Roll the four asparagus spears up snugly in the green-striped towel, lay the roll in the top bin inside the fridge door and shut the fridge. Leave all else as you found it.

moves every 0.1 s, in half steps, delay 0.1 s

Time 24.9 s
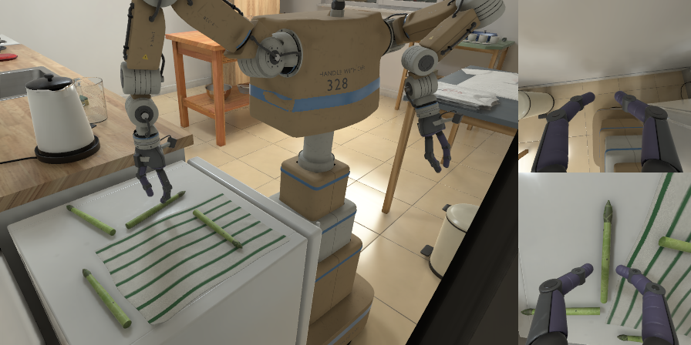C530 R435630437501600500581499442034t500475646i500525646e450505440 L633618466532587461423500436029t500523646i500477647e645517501

R501526502
hold
R499500504
hold
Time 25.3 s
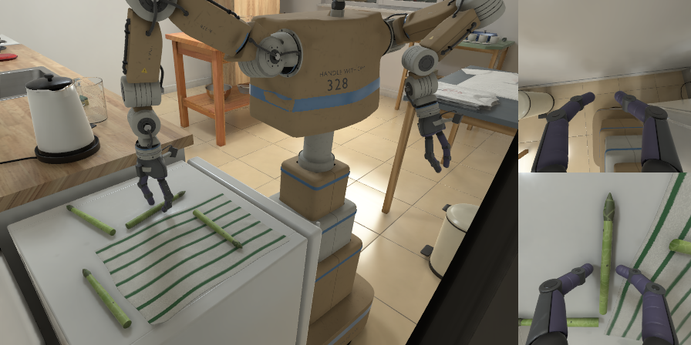C530 R435635437500600500582500443034t500475646i500525646e448510438 L633618466532587461423500436029t500523646i500477647e645517501

hold
Rt500504500i500496500
hold
Ri500496500
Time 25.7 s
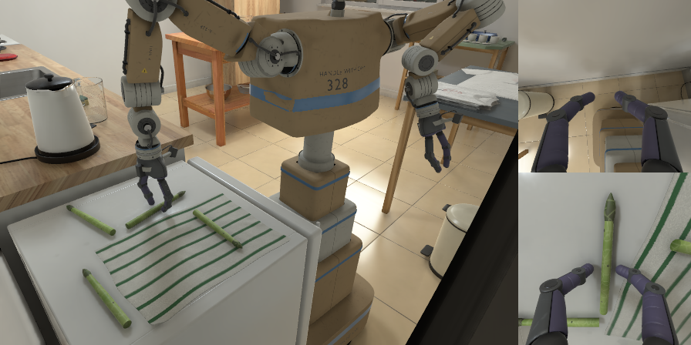C530 R435635437500600500582500443031t500476646i500524646e448510438 L633618466532587461423500436029t500523646i500477647e645517501

Rt500504500i500496500
Rt500504500i500496500
Ri500496500
Rt500504500i500496500
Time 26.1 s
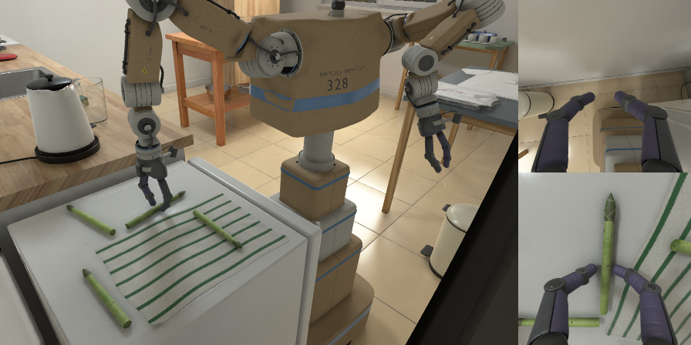C530 R435635437500600500582500443022t500481646i500520646e448510438 L633618466532587461423500436029t500523646i500477647e645517501

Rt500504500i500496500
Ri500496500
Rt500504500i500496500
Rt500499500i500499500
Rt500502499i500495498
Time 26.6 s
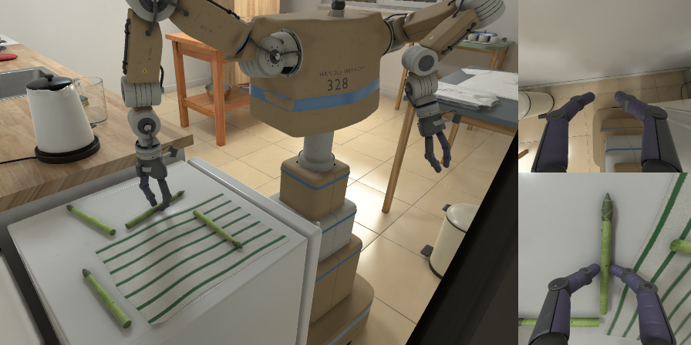C530 R435635437500600500582500443013t500486646i500515647e448510438 L633618466532587461423500436029t500523646i500477647e645517501

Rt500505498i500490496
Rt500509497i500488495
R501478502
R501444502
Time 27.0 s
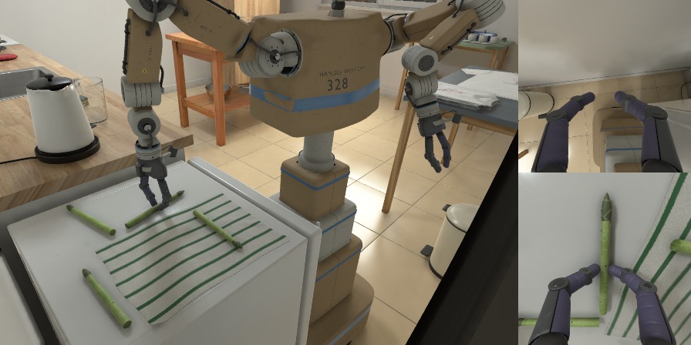C530 R435635437500600500582500443011t500486645i500513646e448510438 L633618466532587461423500436029t500523646i500477647e645517501

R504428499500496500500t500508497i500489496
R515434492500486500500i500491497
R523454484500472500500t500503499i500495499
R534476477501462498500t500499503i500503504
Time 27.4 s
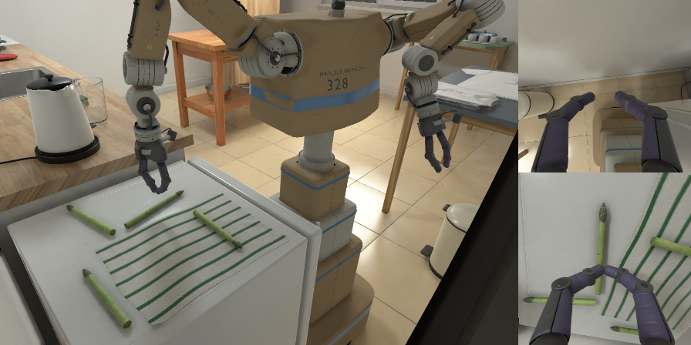C530 R437622436499600500586500449000t500492643i500505643e454499442 L634618466532587461423500436029t500523646i500477647e645517501

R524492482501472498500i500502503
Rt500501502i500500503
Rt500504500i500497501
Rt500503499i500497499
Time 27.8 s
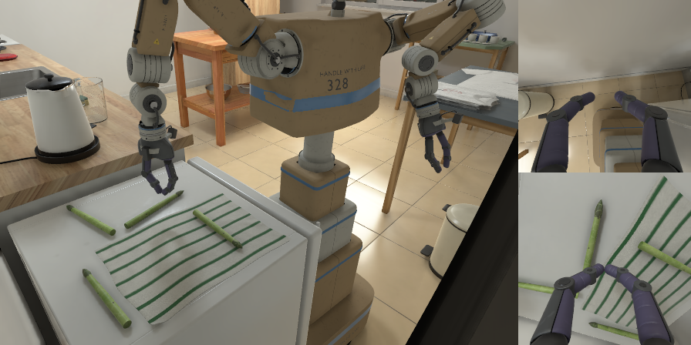C530 R441620432500600501593500463000t500492646i500507647e458496440 L633618466532587461423500436029t500523646i500477647e645517501

R497498510500506500500t500499499i500501499
R491498518500514500500t500490500i500509499
R485498523500518500500t500484500i500516500
R483498524500520500500t500484500i500517500
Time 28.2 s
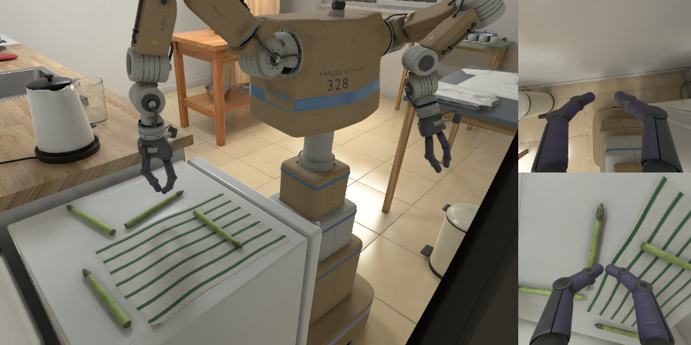C530 R440621435500600501590500457007t500487646i500511646e458496441 L633618466532587461423500436029t500523646i500477647e645517501

R484500527499522502500
R486500527498520501500i500506500
R491498518498514499500
R495496509500506500500
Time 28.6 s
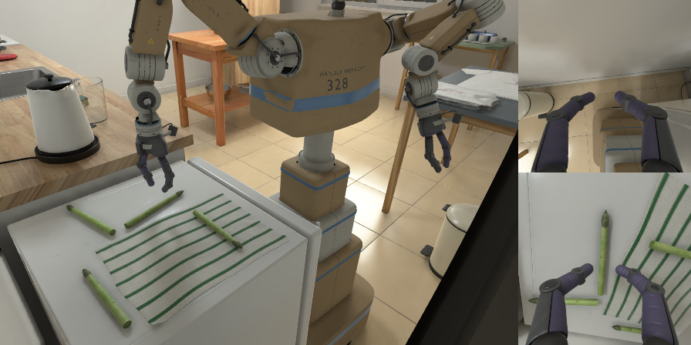C530 R436621439500600500583500445034t500474646i500525646e455497444 L633618466532587461423500436029t500523646i500477647e645517501

hold
hold
R492528498500502500500
R485554494500504500500
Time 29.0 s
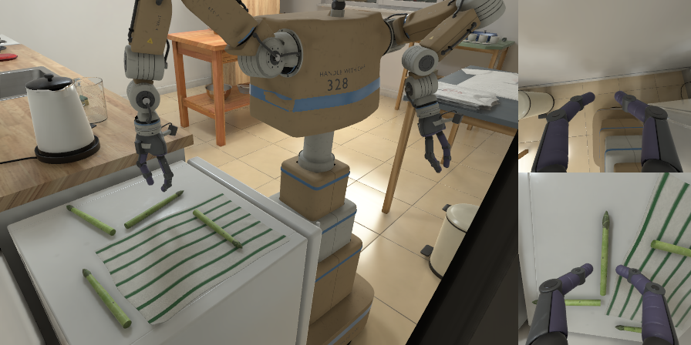C530 R436621440500600500582500443034t500474646i500525646e455497444 L633618466532587461423500436029t500523646i500477647e645517501

R485556494
R494542498
R501532502
R501528502
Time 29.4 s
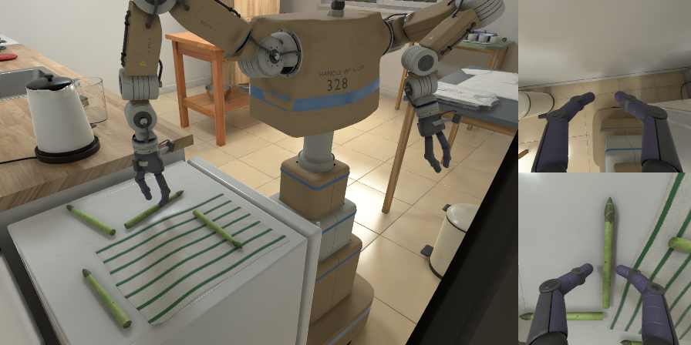C530 R434633438500600500582500442034t500474646i500525646e449507441 L633618466532587461423500436029t500523646i500477647e645517501

R499516502
hold
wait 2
Rt500504500i500496500
hold
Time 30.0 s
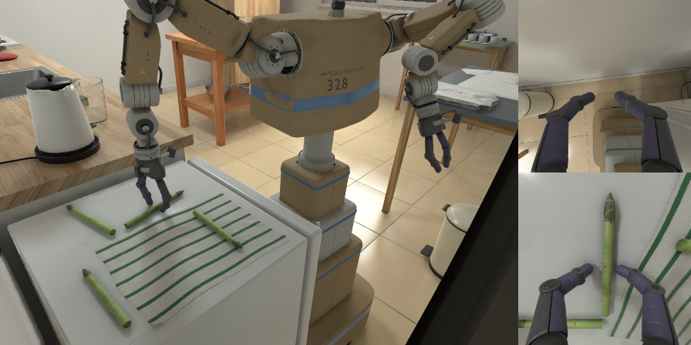C530 R434636438500600500581500442034t500474646i500525646e447511439 L633618466532587461423500436029t500523646i500477647e645517501

Rt500504500i500495500
Rt500504500i500496500
Rt500504500i500496500
Rt500504500i500496500
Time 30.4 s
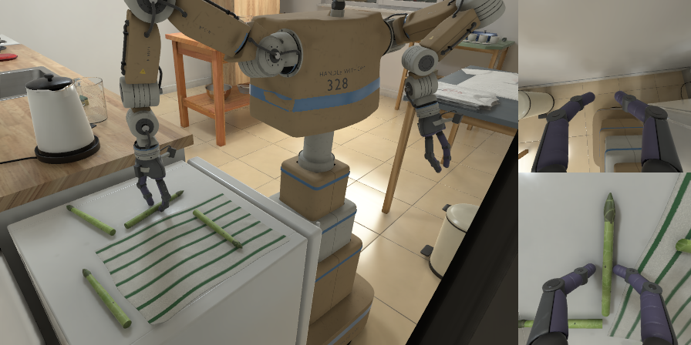C530 R434636438500600500582500442026t500478646i500521646e447511439 L633618466532587461423500436029t500523646i500477647e645517501

Rt500504500i500495500
Rt500504500i500495500
Rt500504500i500495500
Rt500504500i500498500
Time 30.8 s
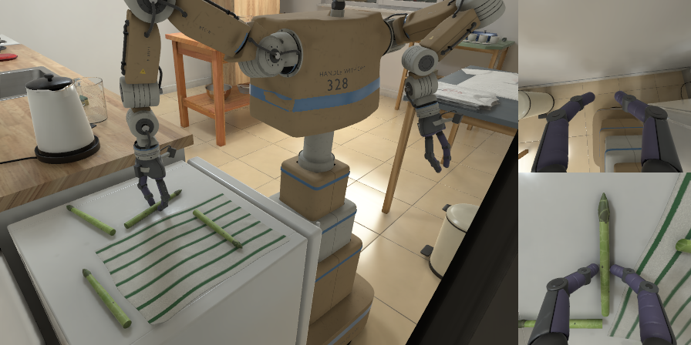C530 R434636438500600500582500442015t500484646i500516647e447511439 L633618466532587461423500436029t500523646i500477647e645517501

Rt500502499i500496498
Rt500505498i500491496
Rt500507496i500486494
Rt500508497i500488495
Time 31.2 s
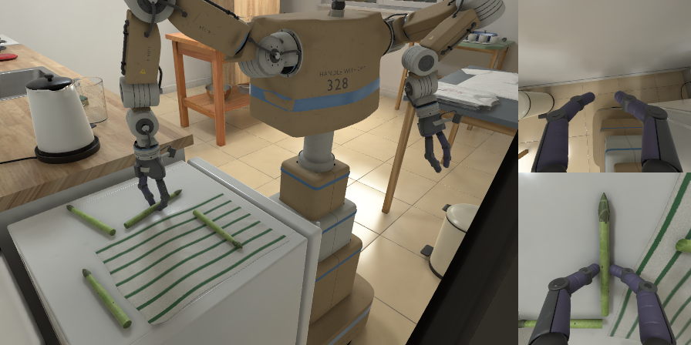C530 R434636438500600500582500442012t500485646i500514646e447511439 L633618466532587461423500436029t500523646i500477647e645517501

R501478504t500508497i500488496
R501444504
R506426500500496500500
R515434492500486500500
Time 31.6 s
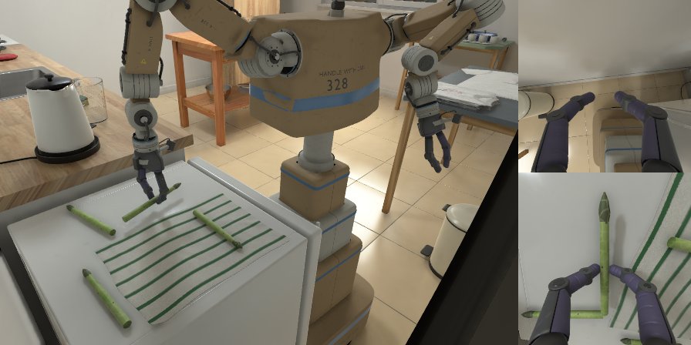C530 R434629438500600500582500442011t500486645i500513646e449506441 L633618466532587461423500436029t500523646i500477647e645517501

R524452482500472500500
R537476473500460500500
R545490465501450498500
R548494464501446498500
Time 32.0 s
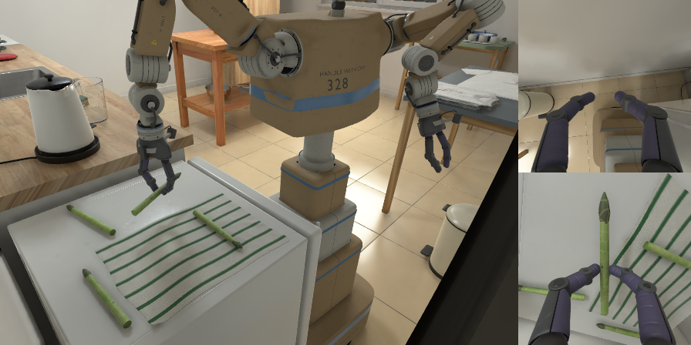C530 R440621433499600500593501463011t500486645i500513646e457497441 L633618466532587461423500436029t500523646i500477647e645517501

R550496464498446499500
R550496464498446499500
R548496464498446499500
R550496464498448499500
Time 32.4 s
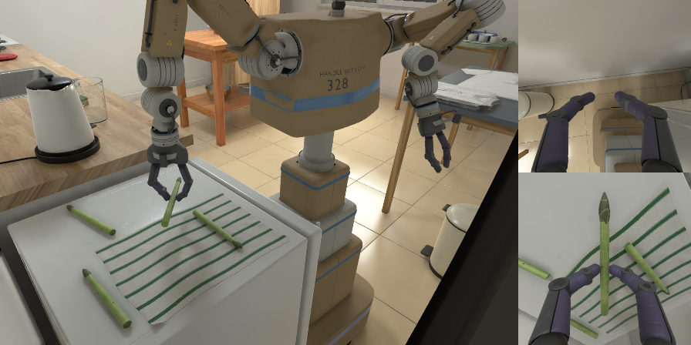C530 R451621425500600500600500503011t500486645i500513646e461496437 L633618466532587461423500436029t500523646i500477647e645517501

R550496464498448499500
R550496464500446500500e529500471
R550496464501446498500e532502470
R550496464501446498500e521504477
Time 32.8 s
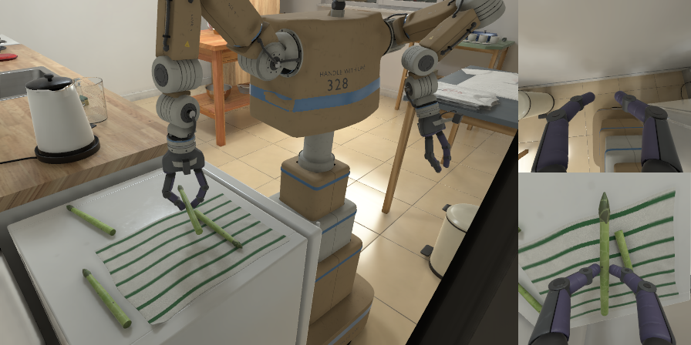C530 R462621416500600500591500542011t500486645i500513646e467495432 L633618466532587461423500436029t500523646i500477647e645517501

R542504471498454499500e500512485
R534518477498462499500e487524480
R521534485498476499500e484538470
R510548495500490500500
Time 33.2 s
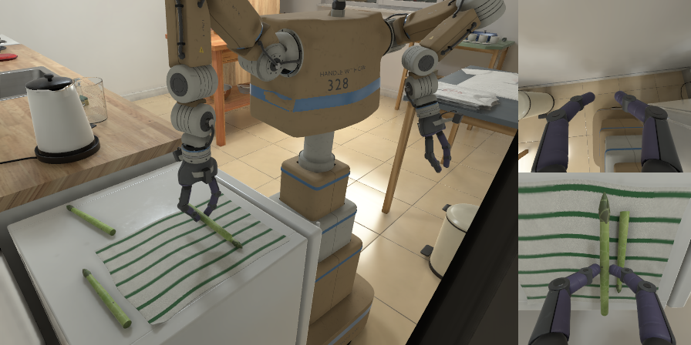C530 R470623410500600500573500568011t500486645i500513646e468498427 L633618466532587461423500436029t500523646i500477647e645517501

R504550501
R499538502
R499522504
R501506504498500499500
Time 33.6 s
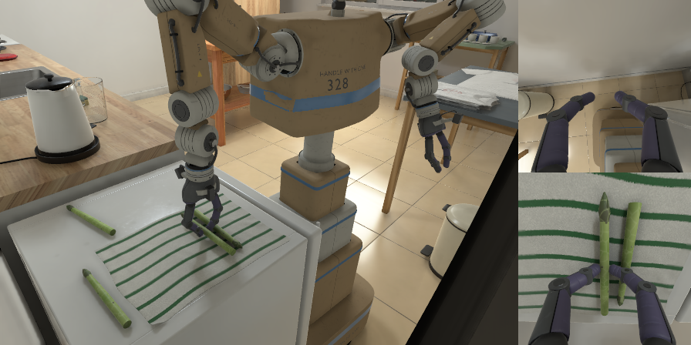C530 R470633409500600500572500570011t500486645i500513646e465507421 L633618466532587461423500436029t500523646i500477647e645517501

R501498502
hold
hold
Rt500504499i500494498
Rt500501500i500499500
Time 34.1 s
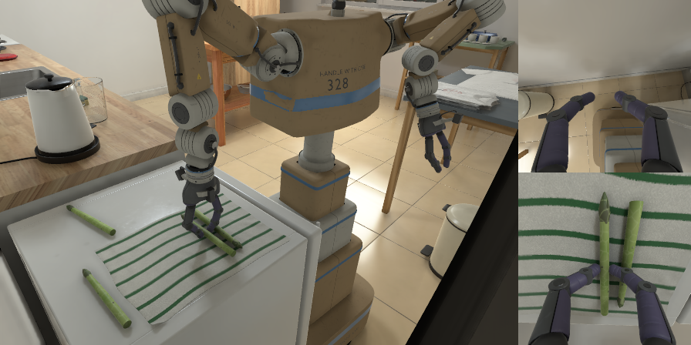C530 R470634409500600500571500570011t500486645i500513646e464508421 L633618466532587461423500436029t500523646i500477647e645517501

Rt500498500i500502500
Rt500496500i500504500
hold
hold
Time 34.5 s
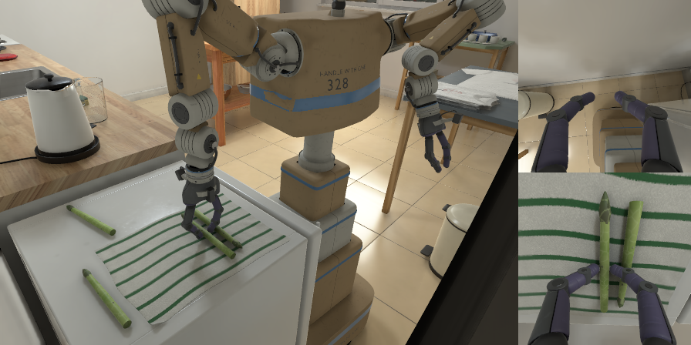C530 R470634409500600500571500570016t500484646i500516647e464508421 L633618466532587461423500436029t500523646i500477647e645517501

Ri500502500
hold
R499480504t500499500
R499450504i500501500
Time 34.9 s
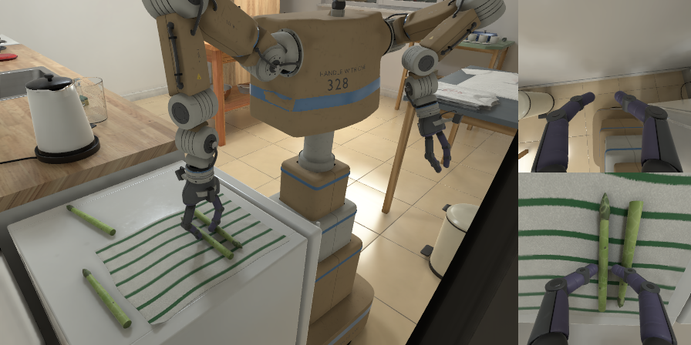C530 R470634409500600500571500570021t500481646i500518647e464508421 L633618466532587461423500436029t500523646i500477647e645517501

R494430505
R486430506500498500500
R460446509500496500500e492466550
R429468515502494501500e472486546
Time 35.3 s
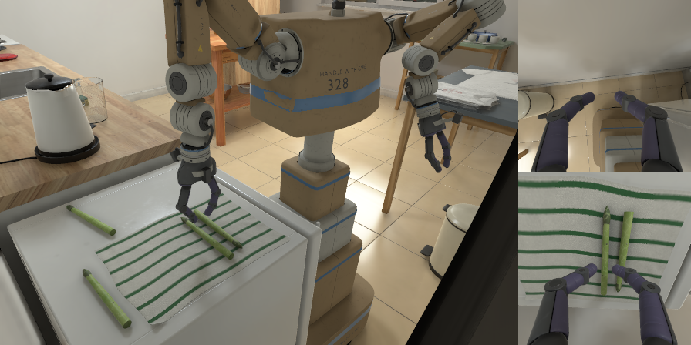C530 R468621410500600499571500571022t500480646i500519647e467497428 L634618466532587461423500436029t500523646i500477647e645517501

R407484521502494501500
R397488524500492500500
R399490525500492500500
R397488524499492502500
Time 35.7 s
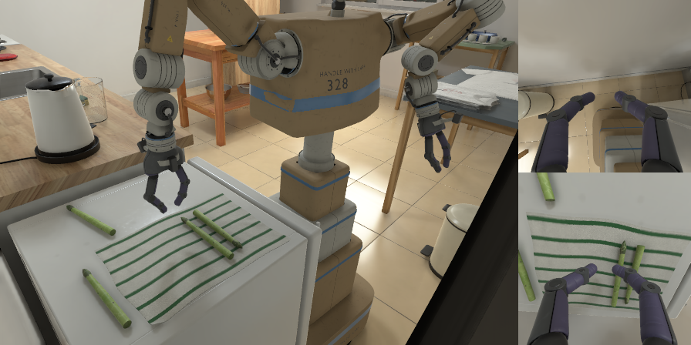C530 R448617414501600500567500574022t500480646i500519647e461496437 L633618466532587461423500436029t500523646i500477647e645517501

R397490524499492502500
R395490526499492502500
R395490526499492502500
R399490525499492502500
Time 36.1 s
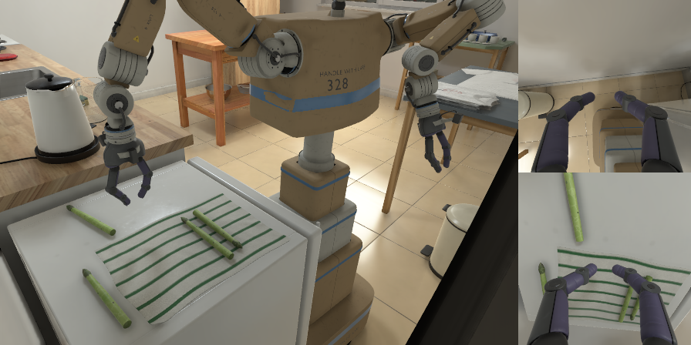C530 R426616419501600500562500578022t500480646i500519647e455499441 L633618466532587461423500436029t500523646i500477647e645517501

R399488525499492502500
R399488525499490502500
R399490525500492500500
R397490524500492500500
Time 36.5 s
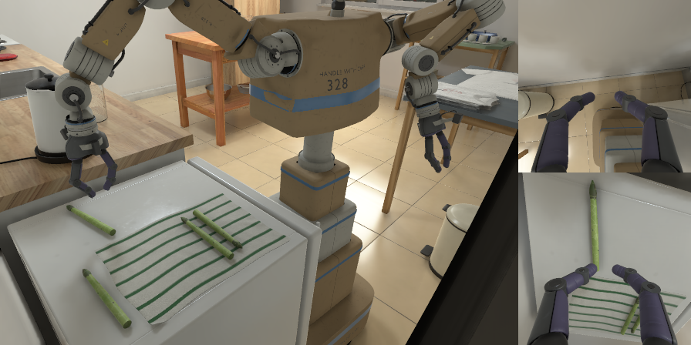C530 R404614423501600500557500582022t500480646i500519647e448505443 L633618466532587461423500436029t500523646i500477647e645517501

R419492520499494502500
R459494511
hold
R501494502501500502500
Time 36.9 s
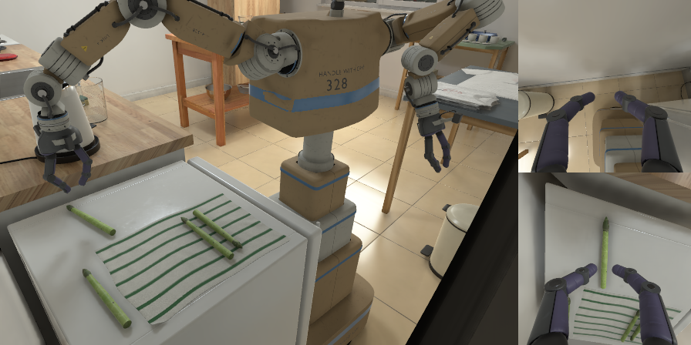C530 R390613426501600500554500584022t500480646i500519647e442514446 L633618466532587461423500436029t500523646i500477647e645517501

R501496502
hold
R504514499t500494500i500506500
R514540496
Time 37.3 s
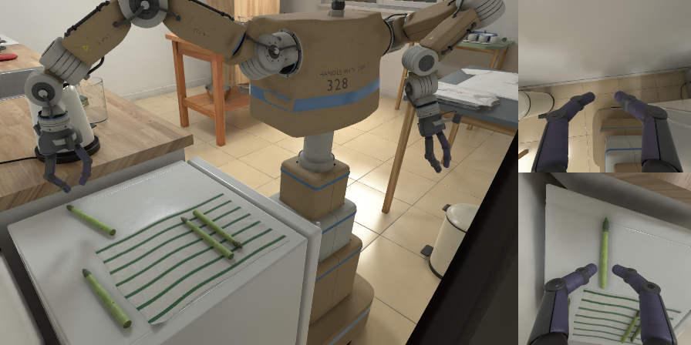C530 R390613426500600500554500584022t500480646i500519647e442514445 L633618466532587461423500436029t500523646i500477647e645517501

R519558493
R519564493
R514556496
R509546498
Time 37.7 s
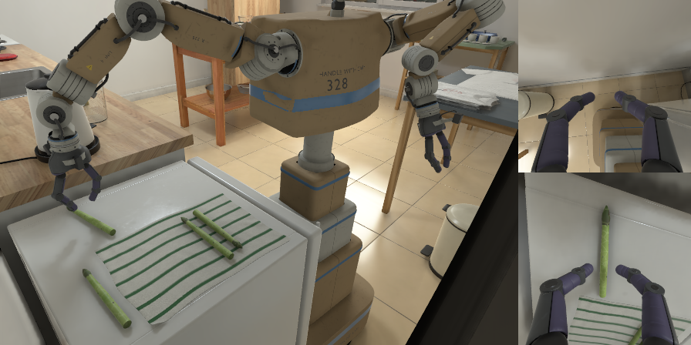C530 R394626424500600500554499584034t500475646i500525647e440520443 L633618466532587461423500436029t500523646i500477647e645517501

R506540502
R501534502
R501526502
hold
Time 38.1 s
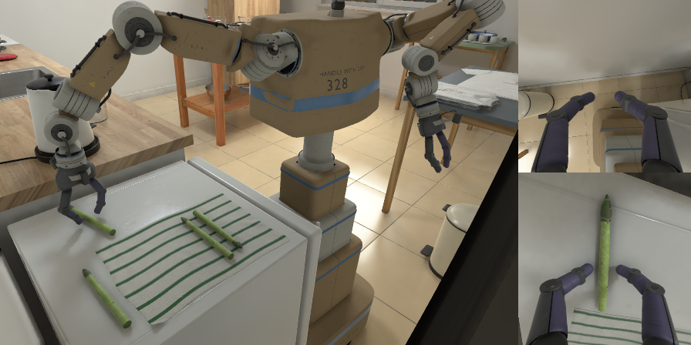C530 R395635424500600500554500584034t500475646i500525647e439526441 L633618466532587461423500436029t500523646i500477647e645517501

hold
hold
Rt500505500i500495500
hold
Rt500505500i500495500
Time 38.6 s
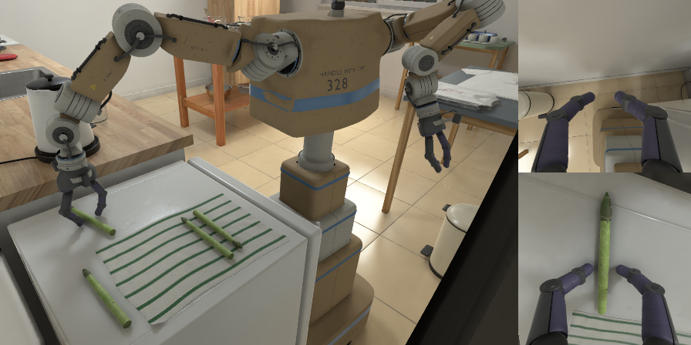C530 R395636424500600500554500584032t500475646i500524647e438527441 L633618466532587461423500436029t500523646i500477647e645517501

Rt500505500i500495500
Rt500505500i500495500
Rt500505500i500495500
Rt500505500i500495500
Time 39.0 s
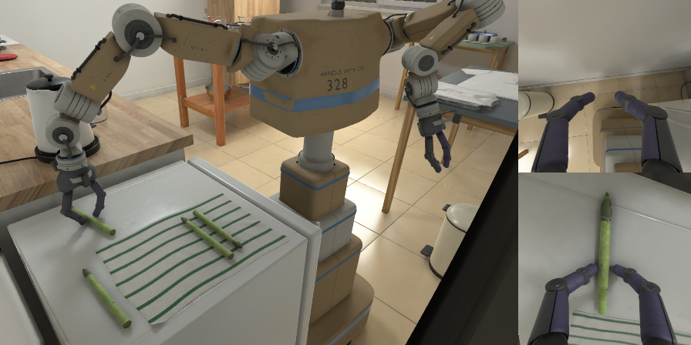C530 R395636424500600500554500584019t500482646i500518647e438527441 L633618466532587461423500436029t500523646i500477647e645517501

Rt500505500i500495500
Rt500501499i500498499
Rt500504498i500493497
Rt500507497i500488495
Rt500509497i500487495
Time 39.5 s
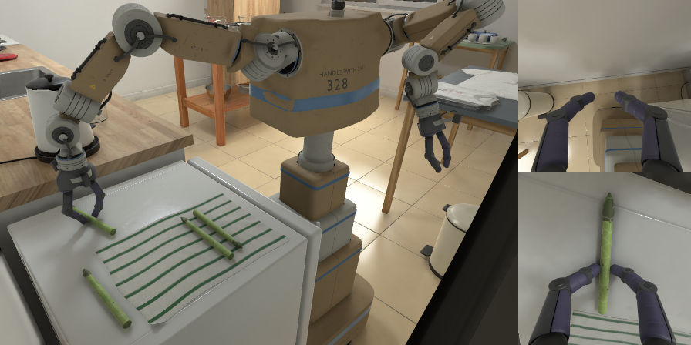C530 R395636424500600500554500584014t500485646i500515647e438527441 L633618466532587461423500436029t500523646i500477647e645517501

R501478502i500487495
R501444502
R512426501
R530432498498502499500
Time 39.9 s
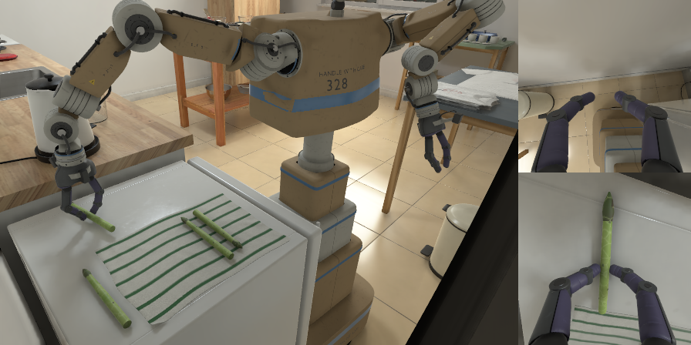C530 R395631424500600500554500584011t500486646i500514646e440523441 L633618466532587461423500436029t500523646i500477647e645517501

R554450495498504499500
R579472492500506500500
R597488489501508498500
R603492488501510498500
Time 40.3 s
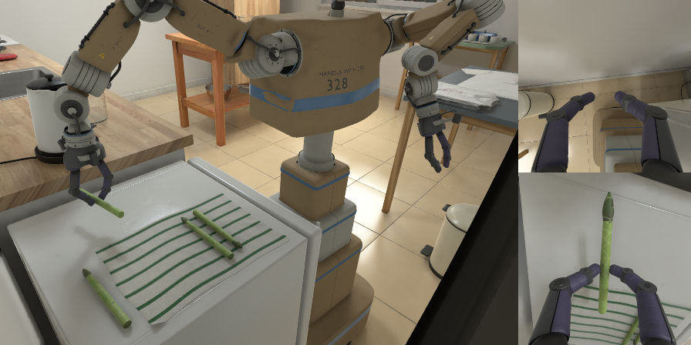C530 R406621422499600500556501583011t500486646i500514646e446509442 L633618466532587461423500436029t500523646i500477647e645517501

R608492488501510498500
R608494488501508498500
R608494488499508498500
R606494487498508499500
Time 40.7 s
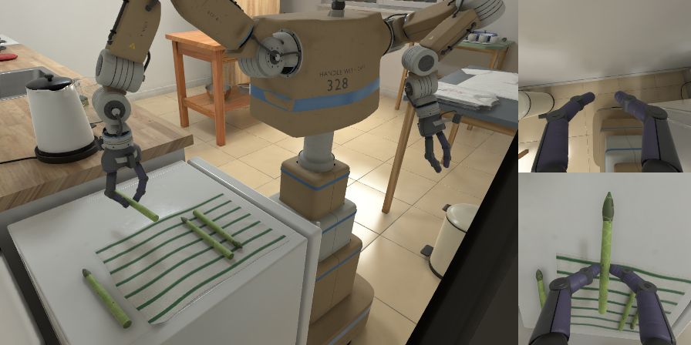C530 R429620419499600500562500579011t500486646i500514646e453501441 L633618466532587461423500436029t500523646i500477647e645517501

R606494487501510498500
R608494488501510498500
R604494486501508498500e528490477
R603494488499508498500e531494472
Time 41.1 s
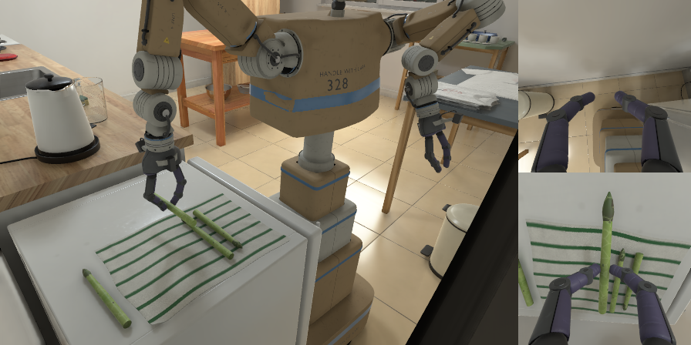C530 R452619416499600500567500574011t500486646i500514646e459497439 L633618466532587461423500436029t500523646i500477647e645517501

R593502489499508498500e524504467
R575516493500506500500
R547534495
R521548500499502498500
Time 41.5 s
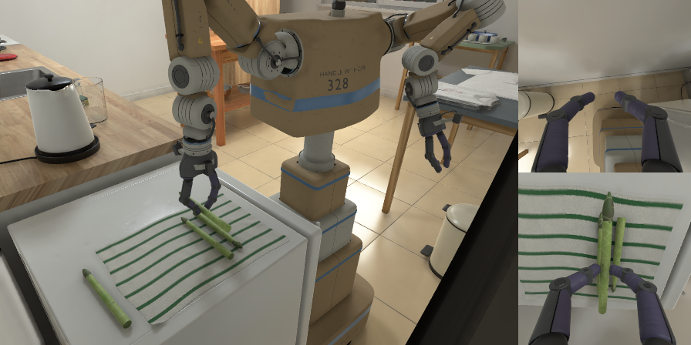C530 R471620413499600500571500570011t500486646i500514646e465497431 L634618466532587461423500436029t500523646i500477647e645517501

R504548501
R499538504
R499522504
hold
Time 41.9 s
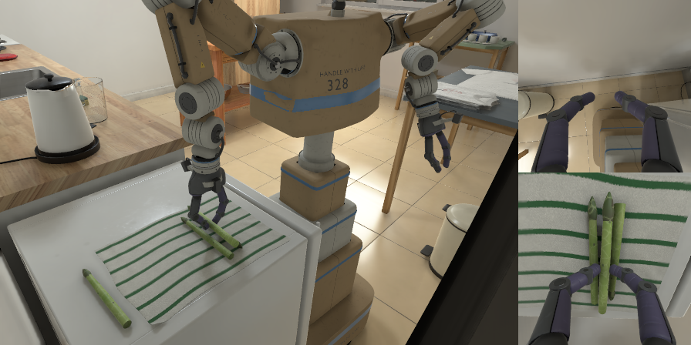C530 R473631412500600500572500570011t500486646i500514646e461506425 L633618466532587461423500436029t500523646i500477647e645517501

R501498502
hold
hold
Rt500504498i500494498
Rt500501500i500499500
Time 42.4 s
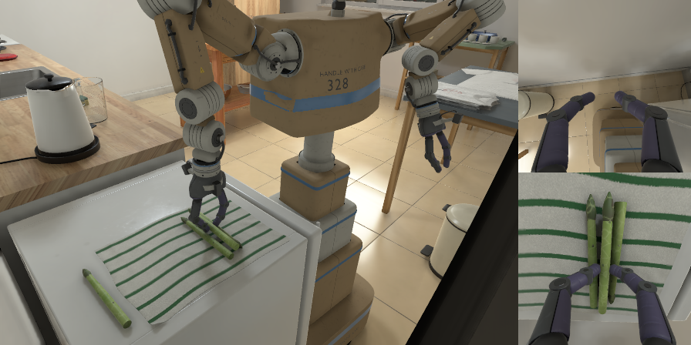C530 R474632413500600500572500570011t500486646i500514646e461508424 L633618466532587461423500436029t500523646i500477647e645517501

Rt500498500i500502500
Rt500496500i500504500
hold
Ri500503500
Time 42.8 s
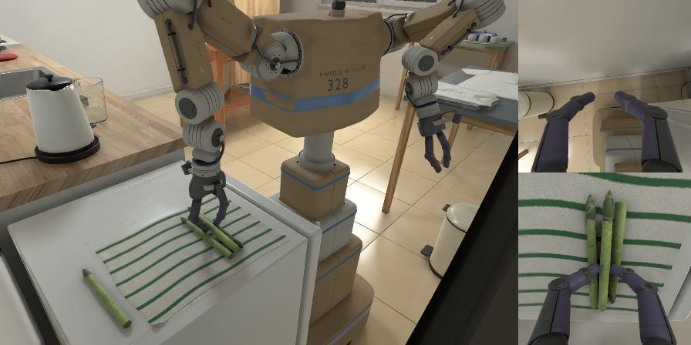C530 R474632413500600500572500570016t500484646i500516647e461508424 L633618466532587461423500436029t500523646i500477647e645517501

Rt500498500
Ri500502500
R499482502i500502500
R499452502t500499500
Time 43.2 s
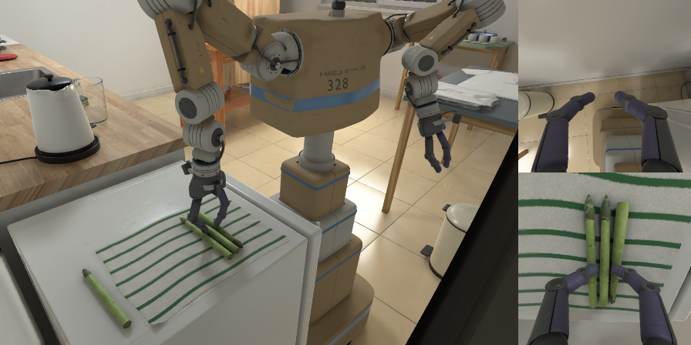C530 R474632413500600500572500570020t500481646i500518646e461508424 L633618466532587461423500436029t500523646i500477647e645517501

R498432501i500501500
R492430498i500499500
R474446482499500502500i500499500e500470537
R450468458499498504500e486496521
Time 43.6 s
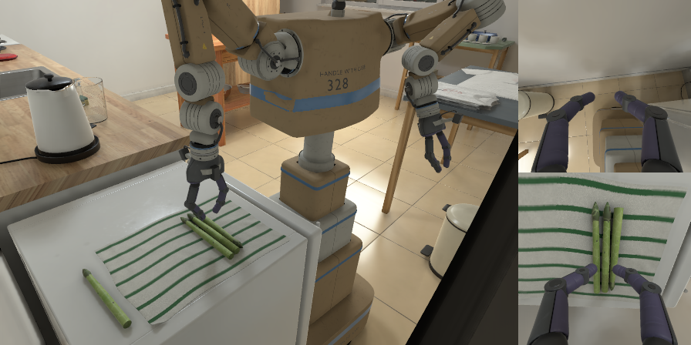C530 R473620412500600499572500570023t500481646i500520646e464497431 L634618466532587461423500436029t500523646i500477647e645517501

R434484441497498503500e487510502
R425490435494498505500
R425490435494498505500
R427490437494498505500
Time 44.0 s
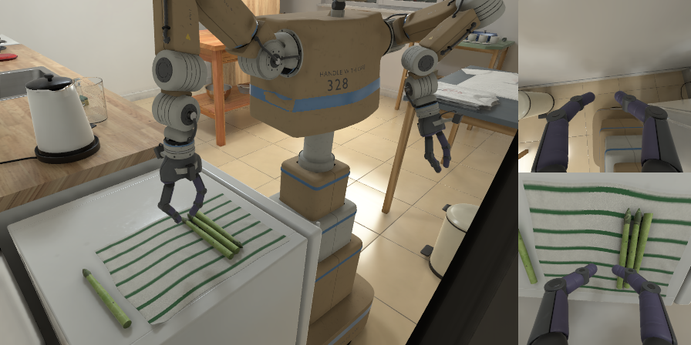C530 R460616400498600497571503571022t500481646i500519646e461498434 L633618466532587461423500436029t500523646i500477647e645517501

R425490437494498505500
R423492436494498507500
R425492437494498507500
R427492437494498507500
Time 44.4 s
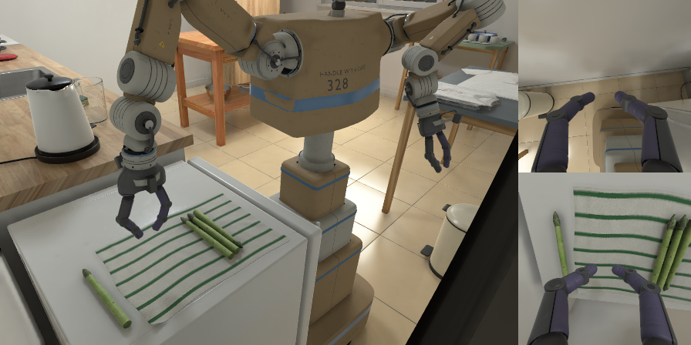C530 R443615386495600494569508572022t500481646i500519646e459503430 L633618466532587461423500436029t500523646i500477647e645517501

R425490435
R425490435494500505500
R441492452494500505500
R469494477
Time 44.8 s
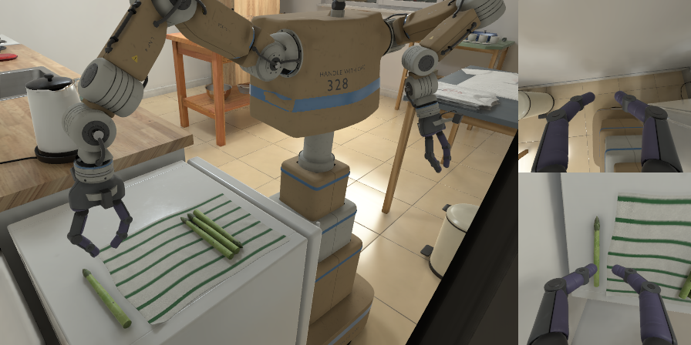C530 R427613371492599492569511572022t500481646i500519646e458513423 L633618466532587461423500436029t500523646i500477647e645517501

R493494496497500503500
hold
hold
R504526493t500494500i500506500
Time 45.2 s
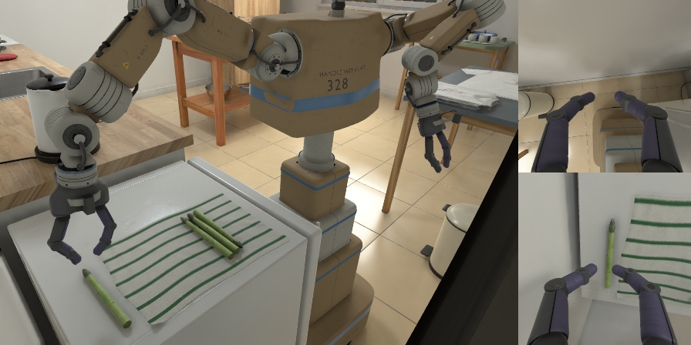C530 R424613368491599490568514572022t500481646i500519646e458515421 L633618466532587461423500436029t500523646i500477647e645517501

R509554484
R509564482
R511558484
R507548492
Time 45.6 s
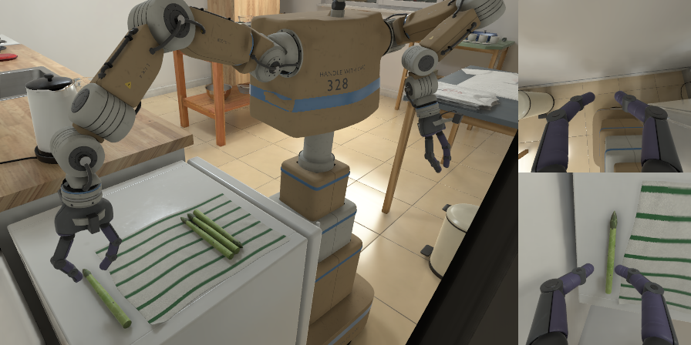C530 R425623365490599491568513572032t500475646i500524646e457523417 L633618466532587461423500436029t500523646i500477647e645517501

R504540499
R501536502
R499528502
R501518504
